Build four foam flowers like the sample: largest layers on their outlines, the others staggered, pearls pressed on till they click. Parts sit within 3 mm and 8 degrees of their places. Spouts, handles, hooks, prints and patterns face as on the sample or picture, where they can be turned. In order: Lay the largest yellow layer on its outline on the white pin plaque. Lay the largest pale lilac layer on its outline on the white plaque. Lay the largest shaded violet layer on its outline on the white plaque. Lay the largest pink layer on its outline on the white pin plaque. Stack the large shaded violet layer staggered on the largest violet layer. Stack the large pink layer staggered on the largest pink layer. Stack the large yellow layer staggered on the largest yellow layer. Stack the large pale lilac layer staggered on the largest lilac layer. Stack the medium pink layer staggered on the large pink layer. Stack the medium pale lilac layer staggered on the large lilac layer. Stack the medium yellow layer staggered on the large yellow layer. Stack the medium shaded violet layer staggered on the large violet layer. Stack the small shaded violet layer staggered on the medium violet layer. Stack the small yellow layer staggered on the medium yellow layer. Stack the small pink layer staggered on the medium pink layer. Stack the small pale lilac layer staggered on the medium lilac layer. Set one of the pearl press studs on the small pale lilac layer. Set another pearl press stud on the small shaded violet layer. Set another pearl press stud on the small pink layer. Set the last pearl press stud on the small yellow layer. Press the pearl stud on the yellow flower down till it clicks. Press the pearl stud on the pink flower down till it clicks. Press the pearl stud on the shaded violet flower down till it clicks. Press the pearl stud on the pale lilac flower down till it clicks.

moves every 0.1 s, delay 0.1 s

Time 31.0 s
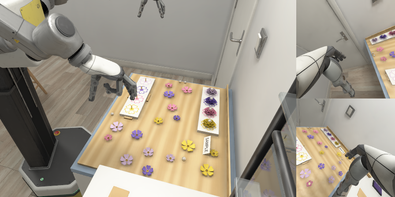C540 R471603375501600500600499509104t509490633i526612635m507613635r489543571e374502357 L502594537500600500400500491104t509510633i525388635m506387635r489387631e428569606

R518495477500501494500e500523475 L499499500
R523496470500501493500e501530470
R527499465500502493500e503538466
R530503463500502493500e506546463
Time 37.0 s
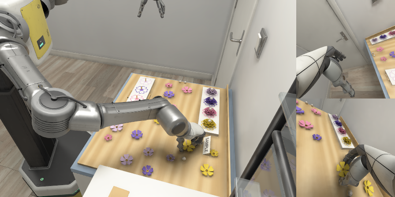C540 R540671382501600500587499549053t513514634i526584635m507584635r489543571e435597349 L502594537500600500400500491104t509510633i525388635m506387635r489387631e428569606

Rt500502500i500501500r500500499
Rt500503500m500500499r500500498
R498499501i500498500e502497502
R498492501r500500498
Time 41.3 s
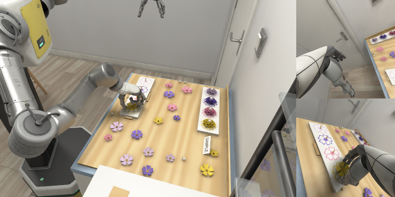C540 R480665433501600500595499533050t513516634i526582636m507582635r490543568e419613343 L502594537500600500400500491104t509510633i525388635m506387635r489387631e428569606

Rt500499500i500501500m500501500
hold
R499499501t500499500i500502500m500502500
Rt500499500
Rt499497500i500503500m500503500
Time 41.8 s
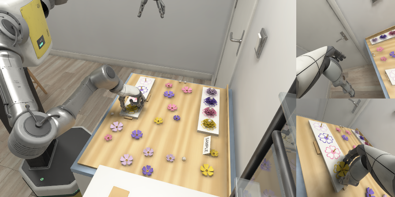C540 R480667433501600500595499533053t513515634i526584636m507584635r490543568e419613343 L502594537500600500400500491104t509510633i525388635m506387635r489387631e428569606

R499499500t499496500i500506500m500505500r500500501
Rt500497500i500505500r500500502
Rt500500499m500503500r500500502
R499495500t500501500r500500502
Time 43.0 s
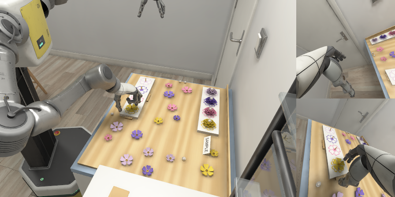C540 R474658424501600500580499560063t512511634i526590636m507591635r489543571e410591331 L502594537500600500400500491104t509510633i525388635m506387635r489387631e428569606

R486500478501482500500
R487501478500482501500
R487503479500482501500
R487506480500482500500
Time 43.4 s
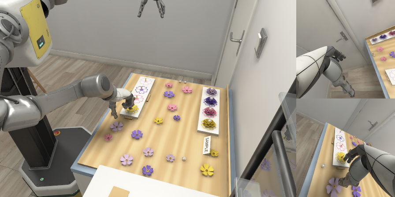C540 R470659416501600501564499577063t512511634i526591636m507591635r489543571e405580328 L502594536500600500400500491104t509510633i525388635m506387635r489387631e428569606

R488510481500482500500
R491513485500483500500
R494515491500484500500
R496514497499488501500
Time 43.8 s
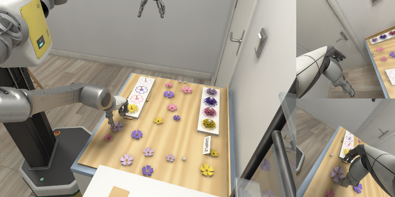C540 R465663408501600502540498591063t512511634i526591636m507591635r489543571e404571328 L502594536500600500400500491104t509510633i525388635m506387635r489387631e428569606

R498507500499494501500e511500504
Re506498502
hold
hold
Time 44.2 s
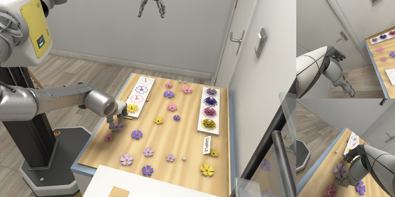C540 R465666407500600501533499594063t512511634i526591636m507591635r489543571e406570328 L502594536500600500400500491104t509510633i525388635m506387635r489387631e428568606

R499502501
R499507501
R499511500
R499511501t500501500i500498500m500498500
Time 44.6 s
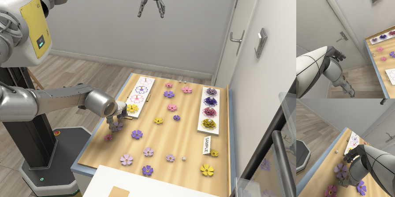C540 R465668407500600501533499594063t512511634i526591636m507591635r489543571e407572329 L502594537500600500400500491104t509510633i525388635m506387635r489387631e428568606

R499508501t501504500i500495500m500495500
R499504501m500495500
Rt501504500i500495500m500495500
R499501501t501504500i500495500m500495500
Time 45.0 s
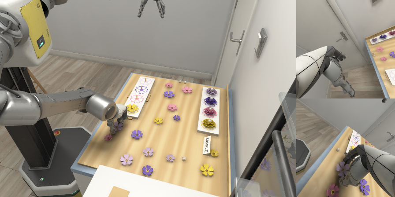C540 R465671407500600501533499594057t512513634i526586636m507587635r489543571e408574329 L502594536500600500400500491104t509510633i525388635m506387635r489387631e428568606

Ri500495500m500495500
Rt500500499i499500500m500495500
Rt500502500i499499500m500499500
Rt500503500m500501500r500500499
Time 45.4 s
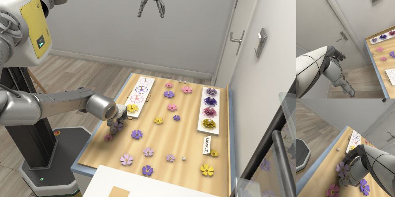C540 R465671407500600501533499594053t512513634i526583636m507582635r489543571e408574329 L502594537500600500400500491104t509510633i525388635m506387635r489387631e428568606

R499499500i500498500m500501500r500500498
R499492501t500504500
R500483503500501499500m500499500r500500498
R503474511500505499500
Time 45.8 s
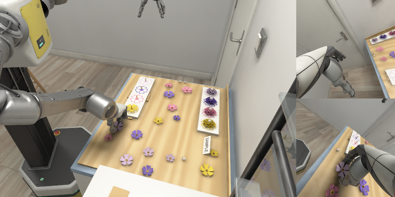C540 R465670407500600501533499594052t513514634i526582636m507583635r490543569e408573329 L502595536500600500400500491104t509510633i525388635m506387635r489387631e428568606

R505470520500509500500
R509476529500511500500
R513485536501512500500
R515493542501512500500
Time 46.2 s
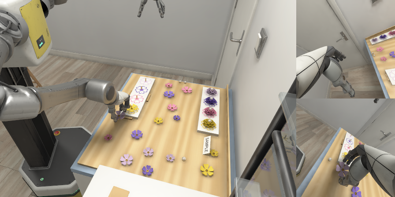C540 R468660416500600501544499590052t513514634i526582636m507582635r490543568e408573329 L502594537500600500400500491104t509510633i525388635m506387635r489387631e428568606

R515497544500513500500
R516499547500514499500
R517499550500515499500
R518499553500515499500
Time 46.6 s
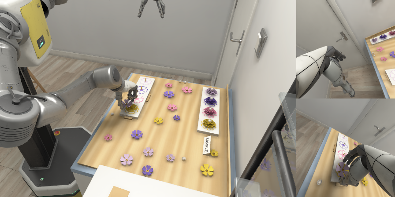C540 R475659434500600501561499580052t513515634i526582636m507582635r490543568e418589335 L502594536500600500400500491104t509510633i525388635m506387635r489387631e428568606

R518499553500515499500e540542543
R519499553500515499500
R518499553500515500500
R518500552500515500500
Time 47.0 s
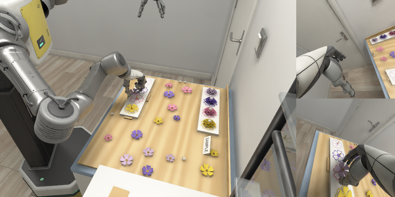C540 R483658456500600501576499565051t513515634i526582636m507582635r490543568e434606352 L502595537500600500400500491104t509510633i525388635m506387635r489387631e428569606

R518500552500515499500
R517500549500514499500
R515500545499513499500t499503500i500498500m500498500e524513555
R513501541499512499500t499503500e520508551
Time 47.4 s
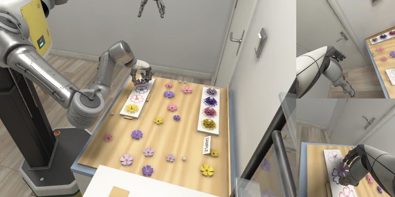C540 R492658479500600501589499545051t513515634i526582636m507582635r490543568e449619380 L502594537500600500400500491104t509510633i525388635m506387635r489387631e428568606

R512501537500511499500t499503500
R509502528500508499500t499503499
R506504517500505500500t499503499
R503503508500503500500t499503500
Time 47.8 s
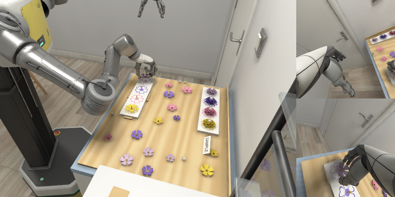C540 R496659491501600500594499534050t513515634i526582636m507581636r490543568e453621395 L502595537500600500400500491104t509510633i525388635m506387635r489387631e428568606

R500501502t499502500
Rt499503500
hold
hold
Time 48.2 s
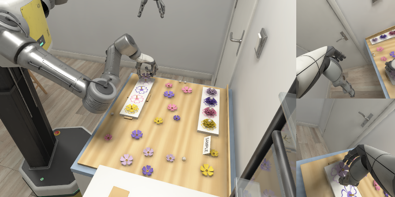C540 R497660492501600500595499533050t513515634i526582636m507581636r490543568e453621396 L502594537500600500400500491104t509510633i525388635m506387635r489387631e428568607

hold
R499499498
hold
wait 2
R499501499
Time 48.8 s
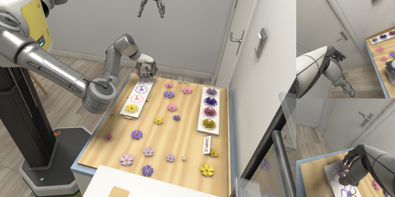C540 R496660491501600500595499533050t513515634i526582636m507581636r490543568e453621396 L502594537500600500400500491104t509510633i525388635m506387635r489387631e428568607

R499502498500499500500
R499504498
R499505499
R499507499
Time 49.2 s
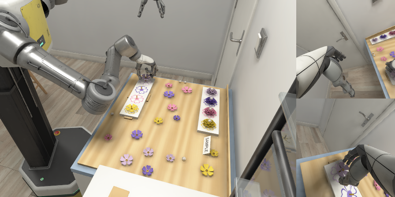C540 R497661491501600500594499533050t513515634i526582636m507581636r490543568e453622395 L502594537500600500400500491104t509510633i525388635m506387635r489387631e428568607

R499509499
R499510499
R499510499t499502500
R499506499t500501500i500499500m500499500
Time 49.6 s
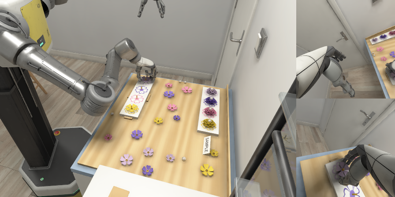C540 R496665491501600500594499534050t513515634i526582636m507581636r490543568e452624395 L502594537500600500400500491104t509510633i525388635m506387635r489387631e428568607

R499503499t500499500i500501500m500501500
hold
Rt500499500i500502500m500502500
Rt500499500
